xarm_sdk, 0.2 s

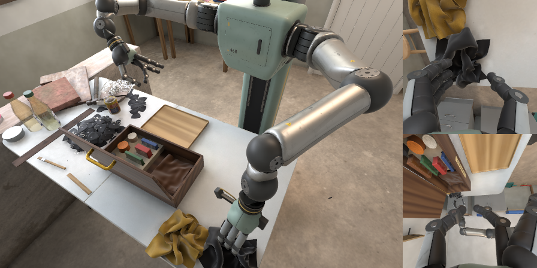R 504 -234 261, 8 74 -67, -100 4 -7, 13, tips 0 -16 145, 23 103 129, 0 14 147, -23 103 129. L 682 346 82, 18 -2 -98, -98 2 -18, 68, tips 0 43 145, 23 -42 147, 0 -42 146, -23 -41 147. Base. Camera 885 418 729, -49 -46 -74, -64 77 -4
right.set_servo_cartesian([504.3, -233.8, 261.0, -173.8, 48.0, -87.5])
right.set_gripper_position(85)
right.move_thumb(0.0, -15.9, 144.9)
right.move_index(23.0, 102.5, 129.2)
right.move_middle(0.0, 14.4, 146.9)
right.move_ring(-23.0, 102.6, 129.2)
left.set_servo_cartesian([681.9, 345.9, 82.5, -169.5, -0.8, -91.4])
left.set_gripper_position(456)
left.move_thumb(0.0, 43.2, 145.1)
left.move_index(23.0, -41.9, 146.8)
left.move_middle(0.0, -42.2, 146.5)
left.move_ring(-23.0, -41.3, 147.0)
base.move(0.0, 0.0, 0.0)

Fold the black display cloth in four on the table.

right.set_servo_cartesian([504.4, -233.9, 260.9, -173.8, 48.0, -87.5])
right.set_gripper_position(88)
right.move_thumb(0.0, -16.3, 145.1)
right.move_index(23.0, 103.0, 128.9)
right.move_middle(0.0, 14.6, 146.9)
right.move_ring(-23.0, 102.8, 128.9)
left.set_servo_cartesian([684.1, 341.9, 75.0, -171.1, -0.4, -90.9])
left.set_gripper_position(457)
left.move_thumb(0.0, 43.1, 144.7)
left.move_index(23.0, -42.3, 146.6)
left.move_middle(0.0, -42.3, 146.4)
left.move_ring(-23.0, -41.7, 147.1)
